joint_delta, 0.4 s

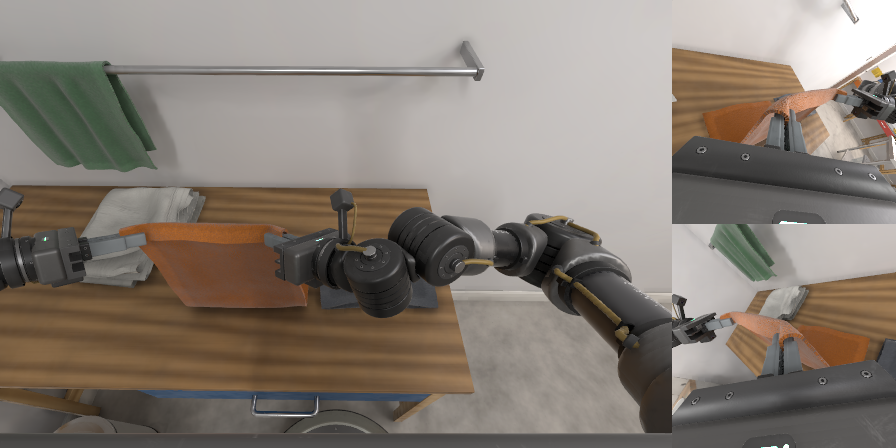R joints 57 16 -77 133 -34 -66 117, 416 102 1104, 55 74 -39, 60 -67 -43, 3. L joints 36 96 -66 131 -2 13 95, 417 330 1105, 54 -74 -39, -61 -67 43, 3. Torso joints 831. Base. Head 0 52. Camera 125 0 1520, 61 0 -79, 0 -100 0

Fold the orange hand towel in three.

R480526517423525606476499 L519418535422399511535499 B500500500
